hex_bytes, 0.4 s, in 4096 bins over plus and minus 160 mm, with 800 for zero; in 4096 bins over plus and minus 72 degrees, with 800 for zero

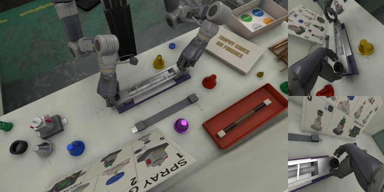R -161 598 259, 0 100 0, -18 0 -98, 48, tips 15 15 124, 24 78 125, 6 78 125, -10 41 64, -22 39 59. L 169 598 432, 0 100 0, 71 1 70, 48, tips 15 -16 124, 24 -78 125, 6 -79 125, -10 -40 66, -22 -39 59. Base. Camera 697, -5 92 40, 100 5 0

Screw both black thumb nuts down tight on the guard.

8F493680A7FC80374199B80C80C8018008008008008008008008008168008008007216CC80F7FD8057A99517F27FC8028008008008008008008008008008008008007FF801802
